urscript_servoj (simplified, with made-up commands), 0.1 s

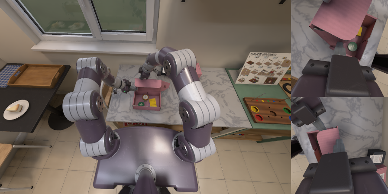R joints -21 33 26 73 27 33 -89, 536 48 246, 19 33 -92, 98 -5 18, 0. L joints 9 34 44 79 75 43 -153, 490 106 154, 22 -64 -74, -97 -25 -7, 0. Torso joints 782. Base. Camera 6 2 861, 50 1 -86, 3 -100 0
right: servoj([-0.3596, 0.5803, 0.4494, 1.2824, 0.4646, 0.5728, -1.5504])
right: rq_move(255)
left: servoj([0.1553, 0.5884, 0.7755, 1.3858, 1.3170, 0.7567, -2.6711])
left: rq_move(255)
set_torso([0.782])
set_base([0.000, 0.000, 0.0000])

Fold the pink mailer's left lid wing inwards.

right: servoj([-0.3601, 0.6028, 0.4562, 1.2712, 0.4802, 0.5712, -1.5632])
left: servoj([0.1391, 0.6227, 0.8040, 1.3420, 1.4319, 0.7895, -2.6952])
set_base([0.000, 0.000, -0.0001])
